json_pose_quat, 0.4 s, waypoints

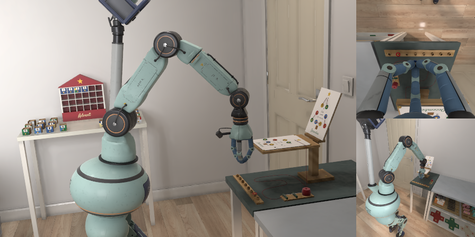R 458 -96 941, 0 0 -100, 34 94 0, 4, tips 0 -10 146, 9 4 146, -8 4 146. Base. Camera 228 -1695 1517, -1 97 -24, 100 -1 -7
{"arm": {"position": [0.458, -0.096, 0.941], "rotation": [0.001, -0.175, -0.985, -0.002], "gripper": 0.004, "thumb": [0.000, -0.010, 0.146], "index": [0.009, 0.004, 0.146], "middle": [-0.008, 0.004, 0.146]}, "base": [0.000, 0.000, 0.000]}

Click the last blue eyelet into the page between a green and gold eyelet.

{"arm": {"position": [0.502, -0.089, 1.016], "rotation": [0.004, -0.175, -0.985, -0.001], "gripper": 0.000, "thumb": [0.000, -0.003, 0.142], "index": [-0.002, -0.001, 0.140], "middle": [0.002, -0.002, 0.140]}}
